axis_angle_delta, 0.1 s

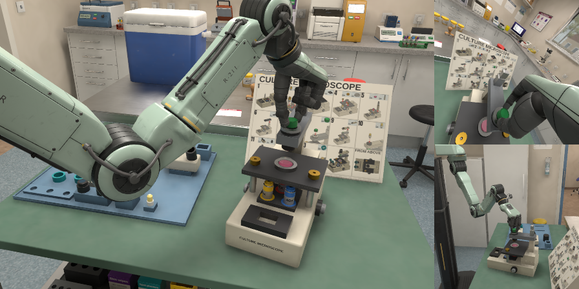R 473 -550 276, 4 -2 -100, 57 -82 3, 12, tips 20 34 149, 21 75 150, 8 54 75, -13 51 67. Camera -233 -367 561, 89 -2 -45, -1 -100 3

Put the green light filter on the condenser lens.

position: 0.0 0.0 -0.5; gripper: 0.0; thumb: 0.1 1.0 -0.2; index: 0.1 -1.0 -0.2; middle: 0.0 0.0 0.0; ring: 0.0 -0.1 0.1
